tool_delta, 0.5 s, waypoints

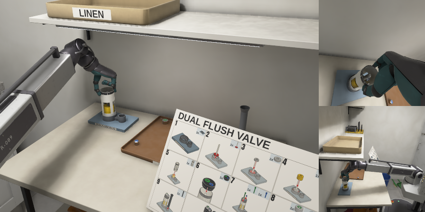R -227 514 1187, -1 100 0, 88 0 48, 29, tips 15 11 122, 15 79 123, 7 31 73, -8 28 67, -17 30 58. Base. Camera 661, -1 44 90, 100 1 0

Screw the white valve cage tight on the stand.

R500499499499500611486t502510499i502484499m500501497r500501497l500501500 B500500500
